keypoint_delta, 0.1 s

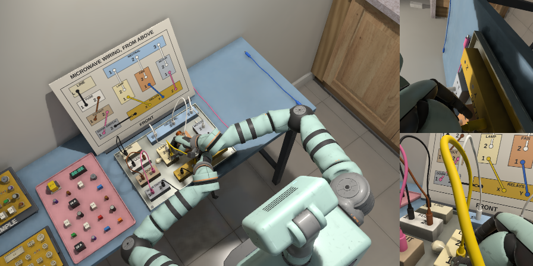R -179 1238 580, -55 76 -34, -55 -2 83, 0, tips 14 31 104, 14 49 105, 5 38 53. L -90 1236 550, -54 79 31, -47 2 -88, 12, tips 13 -22 105, 12 -56 106, 6 -37 61. Base. Camera 1289, -6 88 47, 100 6 0

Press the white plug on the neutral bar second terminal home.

R500504501501500500501500500t497519492i503479490m500500500 L502500499502501504498501496t500501500i500500500m500500500 B500500500
